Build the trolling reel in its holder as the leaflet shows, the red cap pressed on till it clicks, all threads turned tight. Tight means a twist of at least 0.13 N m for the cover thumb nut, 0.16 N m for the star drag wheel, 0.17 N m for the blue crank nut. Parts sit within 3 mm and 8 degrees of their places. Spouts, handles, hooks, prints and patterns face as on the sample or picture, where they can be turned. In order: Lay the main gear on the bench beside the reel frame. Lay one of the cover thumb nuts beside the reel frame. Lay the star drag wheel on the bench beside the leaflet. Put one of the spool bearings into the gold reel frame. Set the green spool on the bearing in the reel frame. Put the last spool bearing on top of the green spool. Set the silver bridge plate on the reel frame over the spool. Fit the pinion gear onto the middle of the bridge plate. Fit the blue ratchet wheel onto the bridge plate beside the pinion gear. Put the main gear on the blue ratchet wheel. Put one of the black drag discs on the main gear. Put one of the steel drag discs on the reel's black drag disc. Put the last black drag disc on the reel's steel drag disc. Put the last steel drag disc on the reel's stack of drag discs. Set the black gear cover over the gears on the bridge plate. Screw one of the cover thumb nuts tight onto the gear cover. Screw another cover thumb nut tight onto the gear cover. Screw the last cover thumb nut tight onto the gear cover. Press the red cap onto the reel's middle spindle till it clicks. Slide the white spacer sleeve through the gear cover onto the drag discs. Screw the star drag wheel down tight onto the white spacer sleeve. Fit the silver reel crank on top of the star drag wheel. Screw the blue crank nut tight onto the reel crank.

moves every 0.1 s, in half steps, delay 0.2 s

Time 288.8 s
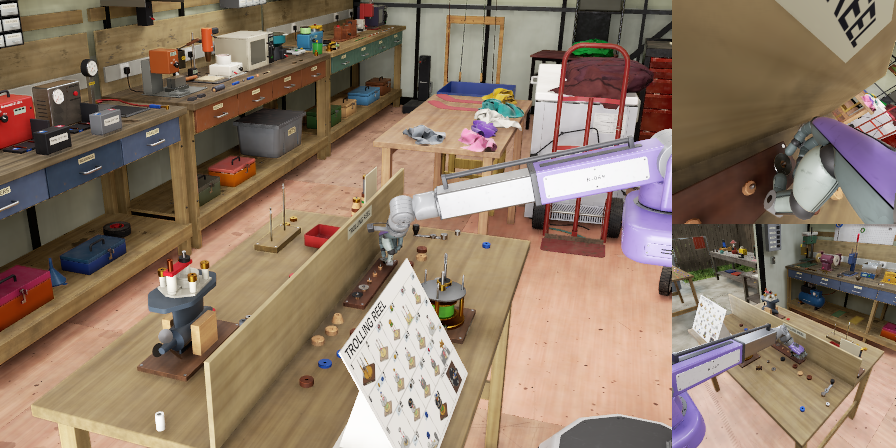C521 R538723748500600500484500599013t517525604i518570605m506537587r492531578l482532570e570667718

Rt499496500i500498500
Rt500501499i501496498m500499497r500499497l501500498
Rt500503499i501496498m500498496r500499496l501499496
Rm500498496r500499496l502499496
Rt500504499i500496499m500498496r500499496l501499496
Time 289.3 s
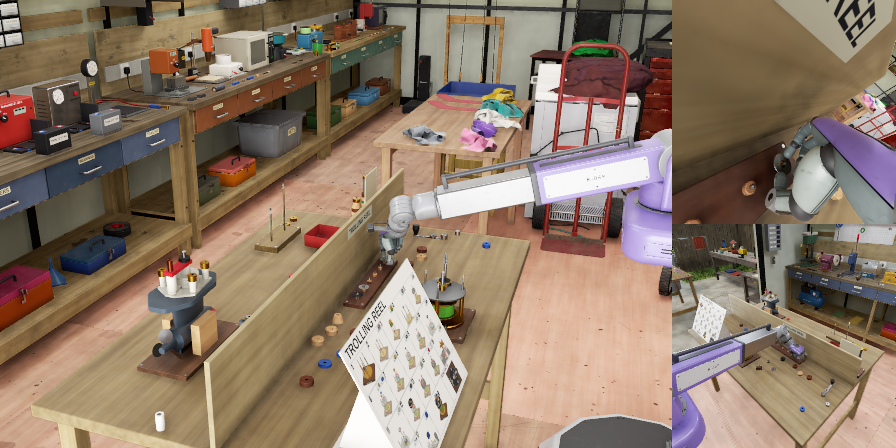C521 R538723748500600500484500599007t517528604i518564604m506536585r492531577l482532569e570667718

Rm500498496r500499496l501499496
Rm500499496r500499496
Ri501495498m500499496r500499496l501500497
Rm500499496r500499496
hold
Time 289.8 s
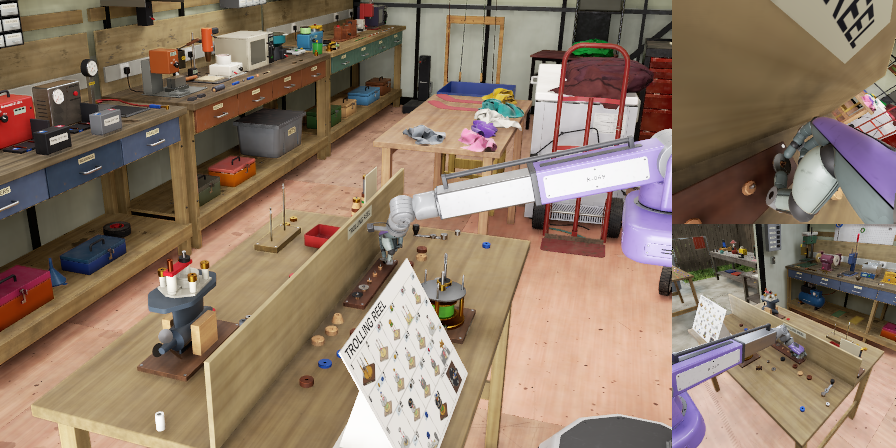C521 R538723748500600500484500599005t517529605i518565605m506533580r492529572l483530563e570667718

R502494501m500500497r500500497l500501498
R502484501
R502474501
R502468501m500500499r500500498
R503468495
R505468487
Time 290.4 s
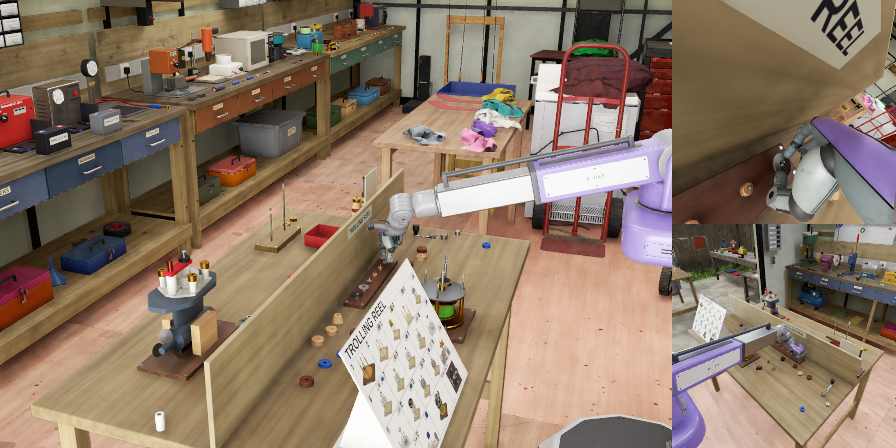C521 R538721748500600500484500599005t517529605i518565605m507533575r492529568l483531559e571664718

R513466466500496500500r500501498
R523460442500490500500
R537460422500480500500
R547462409500472500500
R555466407500468500500
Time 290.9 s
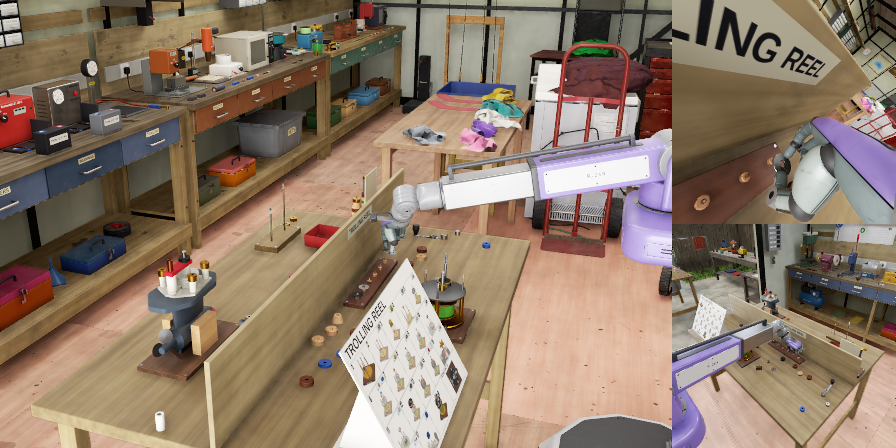C521 R540713742500600500481500598005t517529605i518565605m507533574r492529567l483531559e574658713

R556468405500468500500
R553462406500472500500
R548454408498478499500
R540446410498484499500
R537440410498488499500
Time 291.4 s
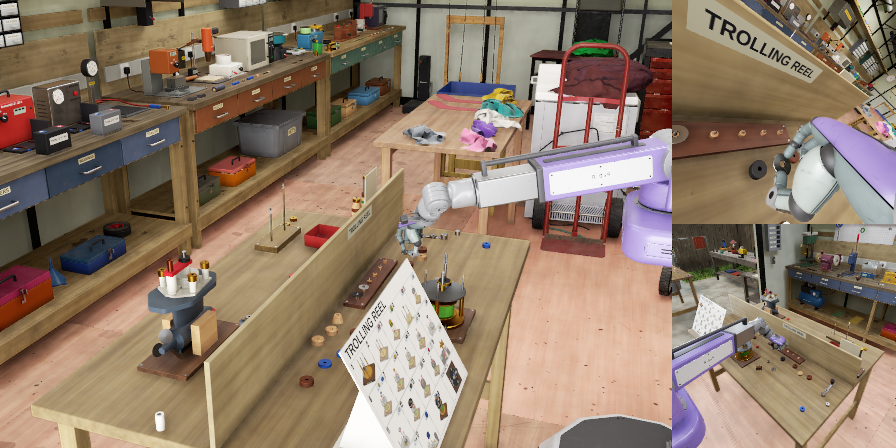C521 R552705718500600501457499590005t517529605i518565605m507533574r492529566l483531559e592650695

R531436412
R530432413498496499500
R529434412498496499500
R530438411498496499500
R530448406500492500500
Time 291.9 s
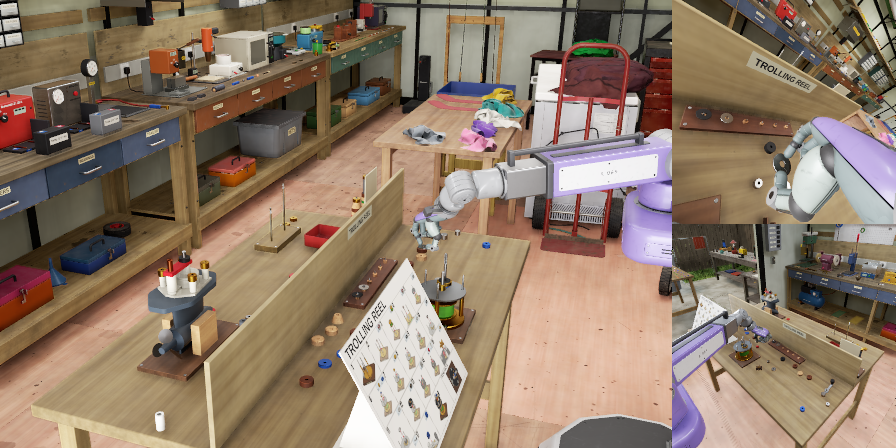C521 R561690696500600500449500586005t517529605i518565605m507533574r492529566l483531559e603638678

R532462403500486500500
R533480413498482499500
R528498433498482499500
R517508459498486499500
R508506482
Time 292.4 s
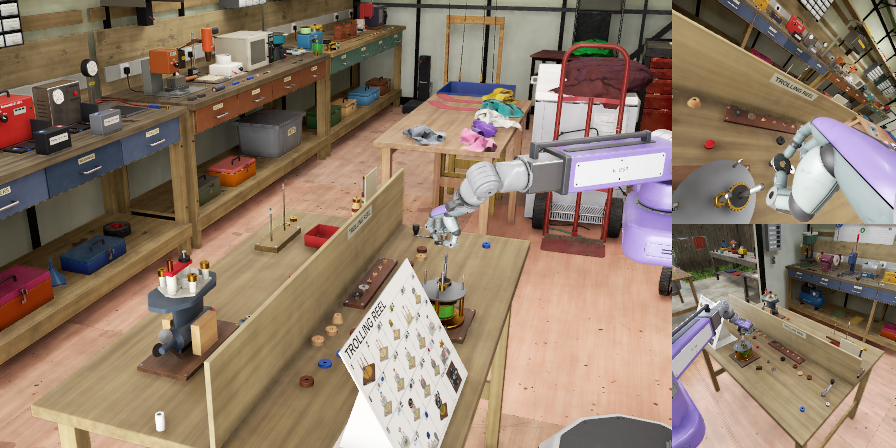C521 R568679673500600501441499581005t517529605i518565605m507533574r492529566l483531559e612629661

hold
hold
hold
R501508503497500501500
R499516502
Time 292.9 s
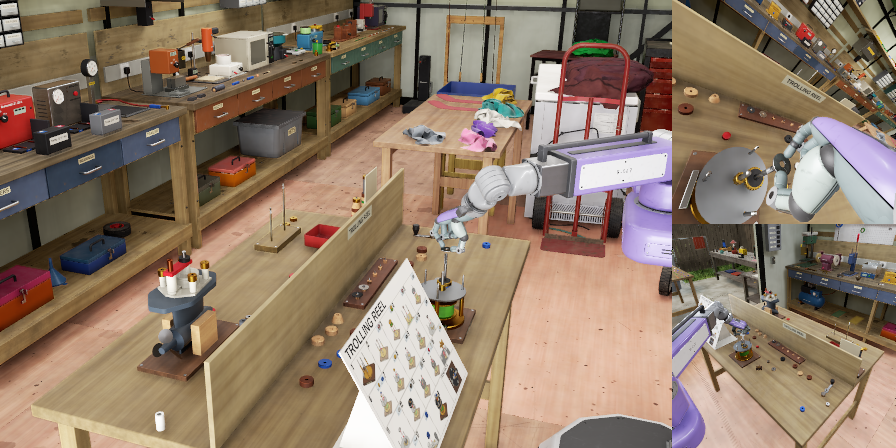C521 R570680667500600500436500577005t517529605i518565605m507533574r492529566l483531559e614630658

R498516503
R501512503
hold
R502504501
hold
